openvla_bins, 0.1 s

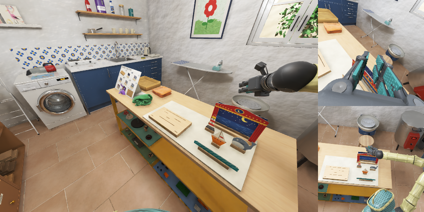R 437 -91 544, 18 -3 98, 98 5 -18, 22. Base. Camera 574, 0 -84 -54

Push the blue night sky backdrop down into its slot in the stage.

132 130 134 124 116 121 51 128 128 128
